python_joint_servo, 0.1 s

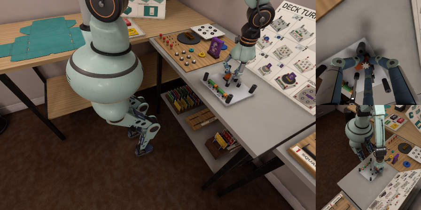R joints 33 37 102 10 32 19, 416 -282 836, 5 -1 -100, 50 -86 4, 15, tips 0 -21 146, 9 4 143, -15 8 145. Torso joints 263. Base. Camera -155 -623 1278, 30 57 -77, 89 -45 2
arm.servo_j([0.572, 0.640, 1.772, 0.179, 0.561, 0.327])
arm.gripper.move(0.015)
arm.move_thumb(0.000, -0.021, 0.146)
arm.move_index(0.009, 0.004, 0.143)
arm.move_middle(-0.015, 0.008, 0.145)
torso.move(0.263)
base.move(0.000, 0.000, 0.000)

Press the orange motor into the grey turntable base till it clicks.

arm.servo_j([0.559, 0.605, 1.838, 0.145, 0.457, 0.365])
arm.gripper.move(0.000)
arm.move_thumb(0.000, -0.004, 0.137)
arm.move_index(0.004, 0.001, 0.140)
arm.move_middle(-0.004, -0.008, 0.136)
